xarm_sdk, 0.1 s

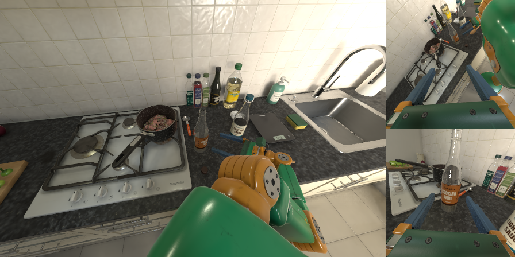R 196 -397 1017, 98 8 -17, 8 -100 0, 80. L 260 68 1307, 17 -73 -67, -95 7 -31, 80. Camera 96 -65 1463, 39 -55 -74, -82 -58 0
right.set_servo_cartesian([195.8, -396.7, 1017.1, 178.9, -80.1, 5.7])
right.set_gripper_position(850)
left.set_servo_cartesian([259.9, 68.0, 1307.1, -155.2, -42.8, -111.4])
left.set_gripper_position(850)

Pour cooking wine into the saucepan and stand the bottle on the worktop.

right.set_servo_cartesian([195.6, -397.0, 1017.4, 178.3, -80.0, 6.3])
left.set_servo_cartesian([259.7, 68.0, 1307.1, -155.2, -42.9, -111.4])
